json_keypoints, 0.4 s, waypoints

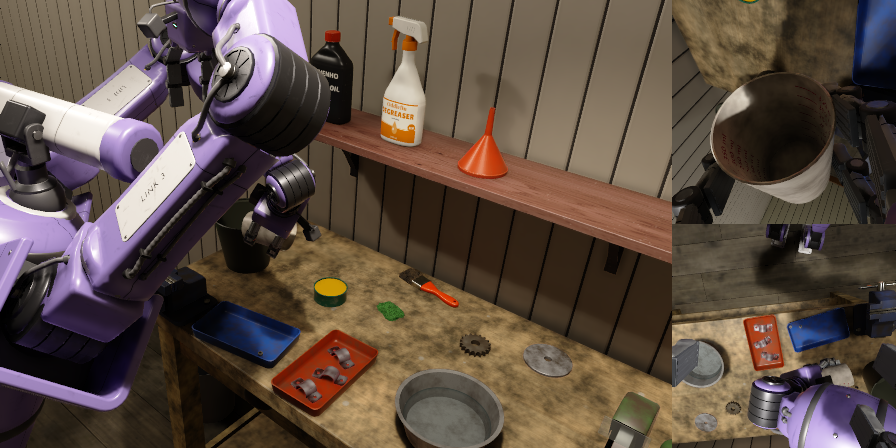R 338 -5 586, 0 0 -100, 0 100 0, 128. L 518 165 261, 16 66 -74, -74 -41 -53, 71. Camera 46 -829 881, 47 74 -48, 85 -52 4
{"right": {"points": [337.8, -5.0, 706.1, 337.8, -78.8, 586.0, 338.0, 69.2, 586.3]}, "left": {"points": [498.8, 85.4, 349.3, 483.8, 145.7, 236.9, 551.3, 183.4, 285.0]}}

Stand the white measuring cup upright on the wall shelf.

{"right": {"points": [338.2, -5.2, 706.0, 338.1, -79.0, 585.9, 338.3, 69.0, 586.1]}, "left": {"points": [562.7, 65.6, 455.2, 578.2, 96.3, 332.4, 621.3, 151.9, 381.9]}}
